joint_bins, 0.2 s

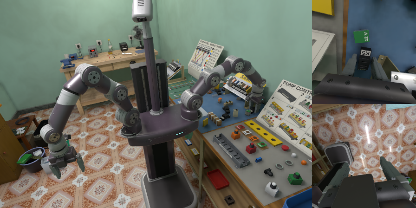R joints 60 14 14 108 0 45 -60, 240 -495 142, 0 0 -100, 0 -100 0, 94. L joints 94 47 13 73 -4 42 2, 16 698 26, -6 8 -100, -100 -5 5, 43. Torso joints 632. Base. Camera 885 -206 776, -84 19 -51, 27 96 -10

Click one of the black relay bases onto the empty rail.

128 128 128 128 128 128 128 255 128 129 129 128 128 126 128 117 128 128 128 128
